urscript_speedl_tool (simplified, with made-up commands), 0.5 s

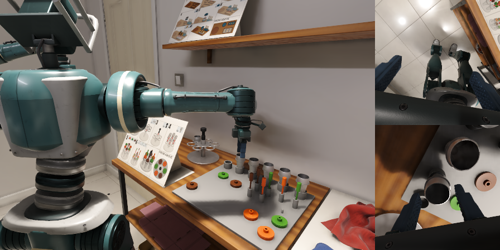R 245 399 906, -1 100 -1, -2 -1 -100, 54. L -528 122 908, 0 100 0, 100 0 -8, 110. Base. Camera 511, 0 28 96, 100 1 0

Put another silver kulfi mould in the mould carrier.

right: speedl(in_tool([0.000, 0.001, 0.025, 0.01, 0.00, 0.00]), a=5)
right: rq_move(129)
left: speedl(in_tool([0.000, 0.000, 0.000, 0.00, 0.00, 0.00]), a=5)
left: rq_move(0)
set_base([0.000, 0.000, 0.000])
